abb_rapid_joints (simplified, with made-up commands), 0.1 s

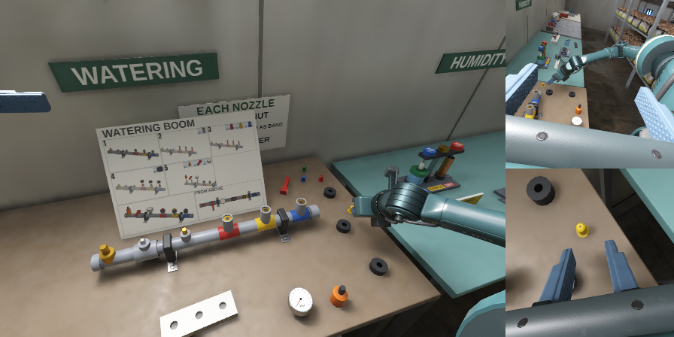R joints 10 75 -31 110 -146 54 63, 466 -448 53, 58 -21 -79, -34 -94 0, 34. L joints 42 28 5 116 -59 88 -23, 362 141 449, -8 -99 -7, -100 8 0, 110. Torso joints 457. Base. Camera 113 -24 549, 77 -22 -60, -28 -96 0
T_ROB_R: MoveAbsJ [10.0,75.1,-31.5,110.3,-146.1,54.2,63.0], v10, fine, tool0;
T_ROB_R: g_MoveTo 34.1;
T_ROB_L: MoveAbsJ [42.4,28.3,5.4,115.6,-59.4,87.9,-22.9], v10, fine, tool0;
T_ROB_L: g_MoveTo 110.0;
Set_torso [456.8];
Set_base [0.0,0.0,0.0];

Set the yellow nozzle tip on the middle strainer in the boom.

T_ROB_R: MoveAbsJ [12.4,73.0,-32.0,108.2,-144.3,55.6,59.9], v100, fine, tool0;
T_ROB_L: MoveAbsJ [42.4,28.3,5.3,115.6,-59.5,88.0,-22.9], v10, fine, tool0;
Set_base [0.3,0.0,0.0];
